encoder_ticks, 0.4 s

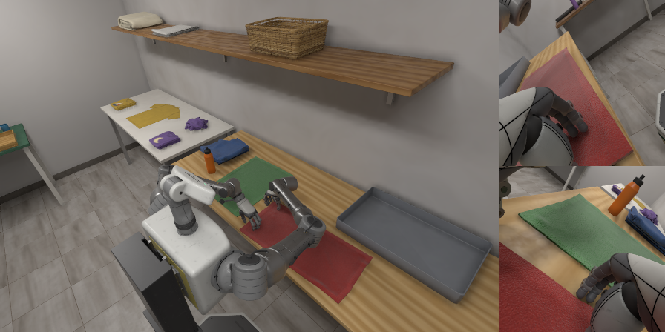R joints 69 11 -66 70 82 -56 -26, 643 172 16, 0 -2 -100, 0 100 -2, 59, tips 13 14 134, 24 87 135, 7 91 135, -12 88 132. L joints 39 68 -58 130 86 -47 -30, 454 175 18, 0 -7 -100, -1 100 -7, 60, tips 12 -13 134, 25 -87 135, 7 -90 135, -12 -89 131. Torso joints 693. Base. Camera -189 -608 1131, 54 61 -58, 70 -71 -9
2833,2176,1297,2844,2980,1407,1748,59,13,14,134,24,87,135,7,91,135,-12,88,132,2491,2821,1385,3529,3021,1511,1705,60,12,-13,134,25,-87,135,7,-90,135,-12,-89,131,693,0,0,2048

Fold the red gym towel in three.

2829,2183,1298,2851,2980,1407,1747,25,14,33,132,24,74,134,7,79,134,-12,77,132,2483,2816,1388,3524,3032,1526,1688,52,13,-16,133,25,-85,135,7,-85,135,-12,-87,131,693,0,0,2048
